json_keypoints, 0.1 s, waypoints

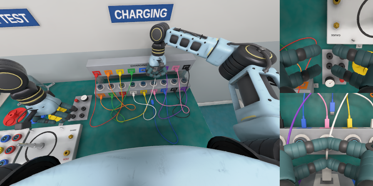R 476 -133 926, -25 -1 -97, -1 100 -1, 0, tips 19 -4 108, 19 5 109, -19 6 109, -19 -5 109. L 267 303 945, -20 0 -98, 0 100 0, 14, tips 19 15 109, 19 -15 109, -19 -15 109, -19 15 109. Base. Head -6 57. Camera 121 -6 1331, 54 -5 -84, -10 -100 0
{"right": {"points": [506.3, -131.7, 1042.0, 476.5, -143.0, 925.9, 476.3, -123.0, 925.7], "thumb": [18.6, -4.0, 108.0], "index": [18.6, 4.9, 109.5], "middle": [-18.6, 6.0, 108.8], "ring": [-18.6, -5.3, 108.8]}, "left": {"points": [291.2, 303.0, 1062.6, 267.2, 319.7, 945.0, 267.2, 285.7, 945.1], "thumb": [18.6, 15.3, 109.2], "index": [18.6, -14.9, 108.7], "middle": [-18.6, -15.1, 109.1], "ring": [-18.6, 15.2, 109.0]}, "base": [0.0, 0.0, 0.000], "head": [-0.099, 1.001]}

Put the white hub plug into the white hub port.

{"right": {"points": [521.0, -131.5, 1042.5, 491.4, -142.7, 926.3, 491.3, -122.7, 926.1], "thumb": [18.6, 8.4, 96.7], "index": [18.6, -15.5, 88.0], "middle": [-18.6, -13.0, 89.2], "ring": [-18.6, 13.1, 89.2]}, "left": {"points": [290.9, 302.6, 1062.6, 266.7, 319.7, 945.1, 266.7, 285.9, 945.1], "index": [18.6, -15.0, 108.6], "middle": [-18.6, -15.0, 109.2], "ring": [-18.6, 15.1, 109.1]}, "base": [-0.2, 0.0, 0.000]}
